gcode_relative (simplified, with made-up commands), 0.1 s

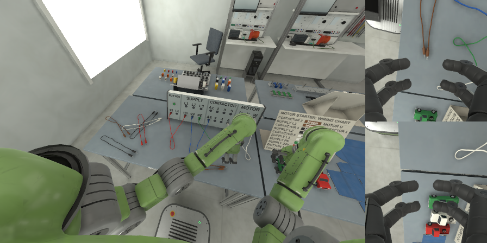R 425 -385 1061, 1 0 -100, 99 11 1, 20, tips 18 -18 131, 18 18 131, -18 17 130, -18 -17 130. L 425 -129 1060, 1 0 -100, 98 21 1, 45, tips 18 31 131, 18 -31 131, -18 -31 131, -18 31 131. Base. Head 14 50. Camera 90 20 1667, 63 16 -76, 25 -97 0

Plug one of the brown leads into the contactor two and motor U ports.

T1 G91 G1 X2.2 Y-0.3 Z-1.0 A0.0 B0.2 C0.0 S19.8
T2 G91 G1 X2.2 Y-0.3 Z-0.9 A0.0 B0.1 C0.0 S45.1
M100 (base) 0.8 -0.2 0.0
